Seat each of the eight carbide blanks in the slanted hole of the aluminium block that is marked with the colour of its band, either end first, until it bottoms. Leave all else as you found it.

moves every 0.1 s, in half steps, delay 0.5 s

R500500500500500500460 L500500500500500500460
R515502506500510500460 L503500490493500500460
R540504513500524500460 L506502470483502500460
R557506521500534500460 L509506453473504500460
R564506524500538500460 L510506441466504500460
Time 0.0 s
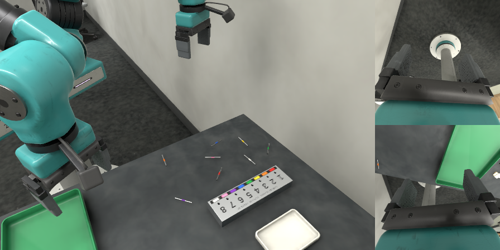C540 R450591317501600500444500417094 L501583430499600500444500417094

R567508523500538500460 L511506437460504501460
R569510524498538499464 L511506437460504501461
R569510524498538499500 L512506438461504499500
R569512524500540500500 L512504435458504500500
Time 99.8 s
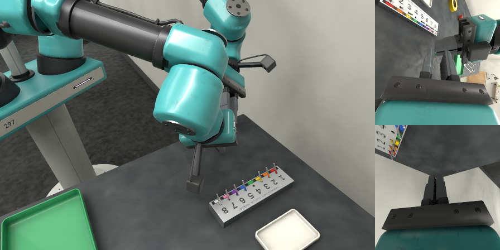C540 R512598347529585544405522520002 L515591354493550414437431465017

L500500500500500500483
hold
hold
hold
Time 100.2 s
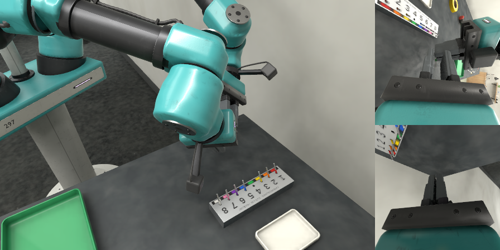C540 R512598347529585544405522520002 L515593352493550414437431465017

R500500500500500500515
hold
hold
hold
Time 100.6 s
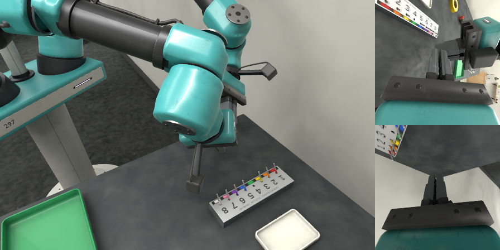C540 R512598347529585544405522520002 L515593352493550414437431465002

R497498493 L501502498504500498500
R479490461 L506504487513502489500
R454480426 L512506476524504480500
R430476426 L518510468527504475500
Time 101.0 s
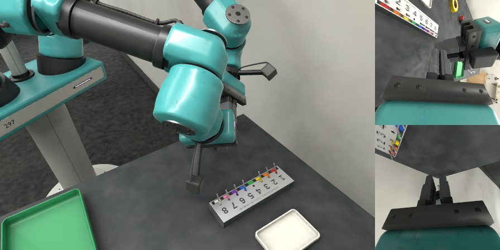C540 R512598347529585544405522520017 L515593352493550414437431465002

R413478443 L523512465529504474500
R401478457 L523518460531504473500
R401478464 L525522459530504472500
R424482473 L525526461529504474500
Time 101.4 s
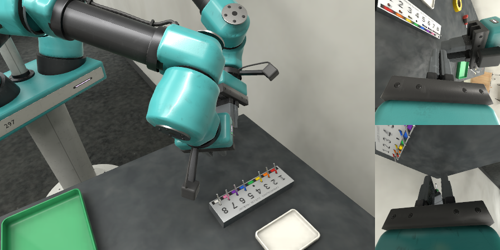C540 R507596338529585544405522520017 L516594349495558419431439460002

R451490480 L525530461529504474500
R478496489 L521534463530504472500
L520534468529504474500
L513526478522504479500
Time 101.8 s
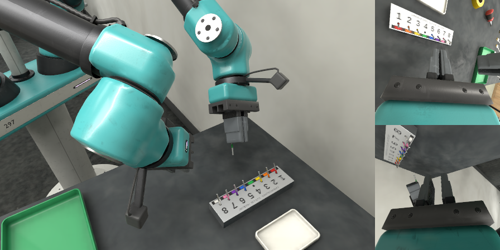C540 R490592329530585544405523520017 L521597342504573432421460453002

L508520486515502486500
L505510493506500492500
R500500500 L501504498502500497500
L500498500
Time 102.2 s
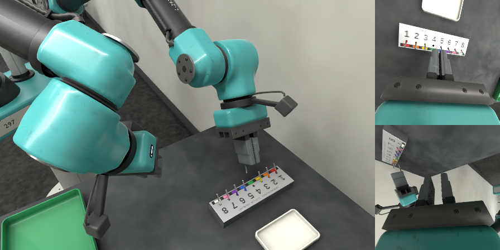C540 R480589325529585544405523520017 L526604334518585450413490451002

hold
hold
L502502497
L503504495
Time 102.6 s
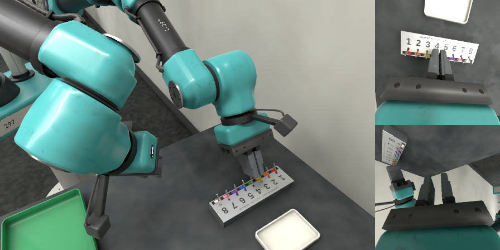C540 R481590325529585544405522520017 L527607332524587456412500452002

L503506495
L502508497
L501508498
L500504500
L500504500
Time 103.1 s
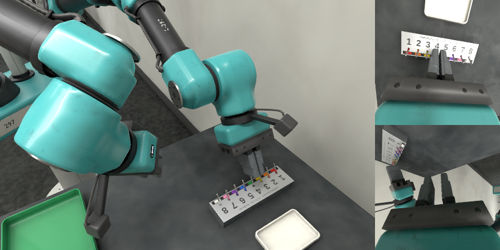C540 R481590325529585544405522520017 L527607332524587456412500452002

hold
L501502498
hold
hold
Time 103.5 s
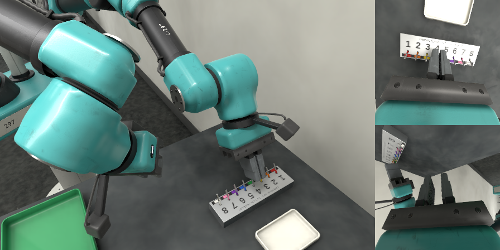C540 R481590325529585544405522520017 L528609331524587456412500452002

hold
L502508497
L505516493
L505516493
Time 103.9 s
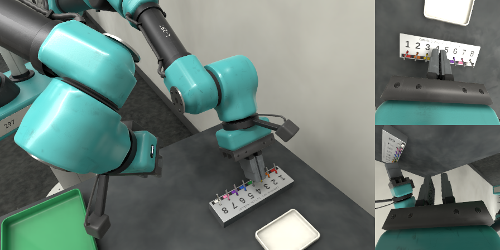C540 R481590325529585544405522520017 L528609331524587456412500452002

L503510495
hold
L501502498
hold
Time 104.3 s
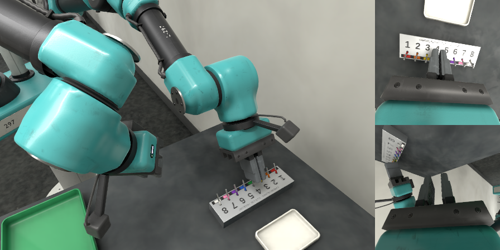C540 R481590325529585544405522520017 L528610330524587456412500452002

hold
hold
L500502500500498500511
hold
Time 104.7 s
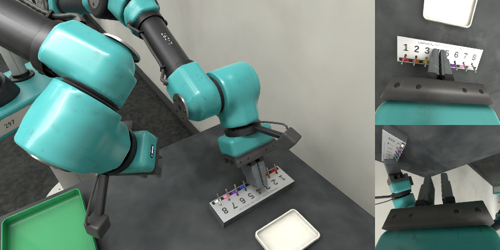C540 R481590325529585544405522520017 L529612329524587456412499452002

hold
hold
L500496500
L498478503
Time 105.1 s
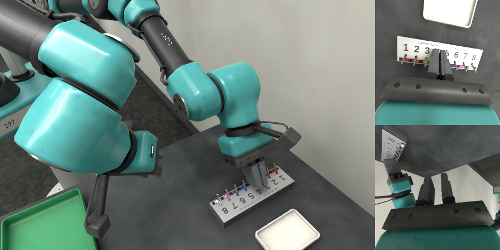C540 R481590325529585544405522520017 L529612329524587456412500452002

L495458511500500500527
L491452520
L483454527
L478446538
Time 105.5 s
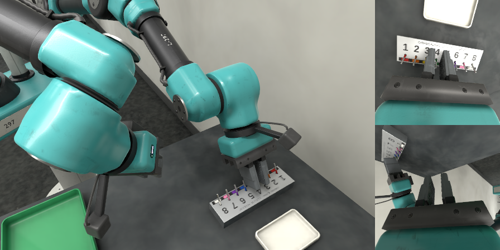C540 R481590325529585544405522520017 L529612329524587457413500451013

L475436546
L478448538
L485466524
L494484513
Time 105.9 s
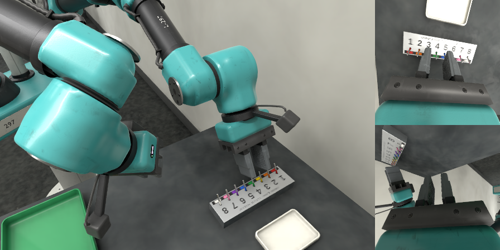C540 R481590325529585544405522520017 L527604332524587456413500451031

hold
hold
hold
hold
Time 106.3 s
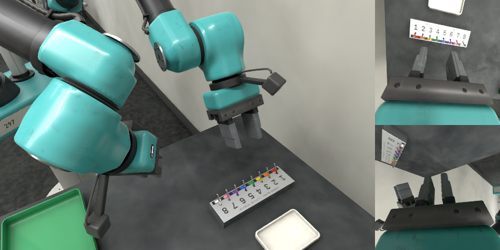C540 R481590325529585544405522520017 L522592341524587456413500451040

hold
hold
hold
hold
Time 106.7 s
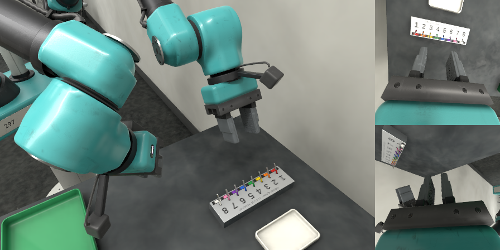C540 R481590325529585544405522520017 L522591342524587457413500451040

hold
hold
hold
hold
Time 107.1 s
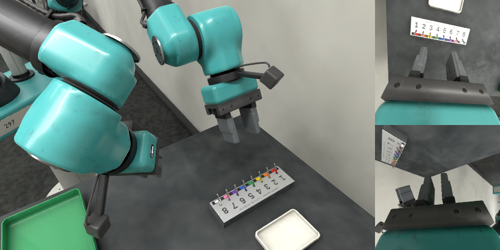C540 R481590325529585544405522520017 L522591342524587457413500451040

hold
hold
hold
hold
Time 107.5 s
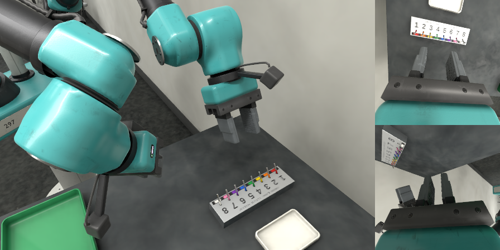C540 R481590325529585544405522520017 L522591342524587457413500451040

done
